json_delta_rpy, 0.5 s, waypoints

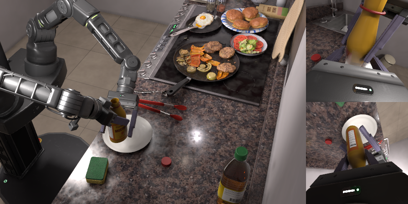R 617 -145 177, 25 61 -75, -92 39 1, 55. L 614 -170 125, 15 -87 -48, -99 -17 0, 90. Camera 1041 -872 1065, -27 66 -70, 93 37 -1

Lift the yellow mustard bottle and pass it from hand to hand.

{"right": {"position": {"x": 0.0, "y": 0.1, "z": 0.9}, "grip": 0.48}, "left": {"position": {"x": -0.4, "y": -0.8, "z": -0.4}, "rotation": {"roll": -0.1, "pitch": -0.1, "yaw": 0.3}, "grip": 0.68}}
